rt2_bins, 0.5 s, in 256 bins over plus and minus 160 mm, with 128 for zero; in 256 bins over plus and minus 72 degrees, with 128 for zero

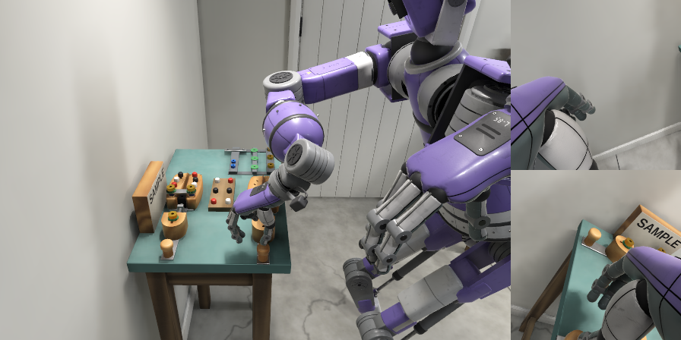R 450 145 59, 0 0 -100, 96 -26 0, 35, tips 15 22 124, 24 72 125, 6 72 125, -10 40 66. L 269 441 332, 0 0 -100, -98 -18 0, 96, tips 15 12 123, 21 -106 124, 4 -106 125, -13 -107 122. Base. Camera 438 709 573, 1 -85 -52, -100 -1 0

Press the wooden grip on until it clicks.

0 128 128 120 128 128 128 160 128 128 128 128 128 128 128 128 128 128 128 128 128 128 128 128 128 128 0 128 128 128 128 128 128 128 128 128 128 128 128 128 128 128
